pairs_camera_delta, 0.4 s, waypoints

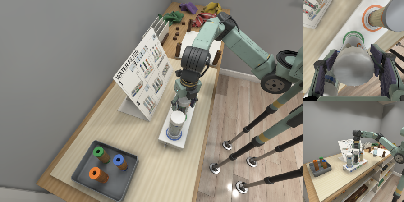R 138 16 643, 2 59 81, 94 -28 17, 72. Base. Camera 685, -2 -59 -81

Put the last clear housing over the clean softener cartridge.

position x=+3 y=-54 z=-59 rotation rx=-0.1 ry=-2.2 rz=-2.9 | base forward=+0 left=+0 turn_left=+0.0
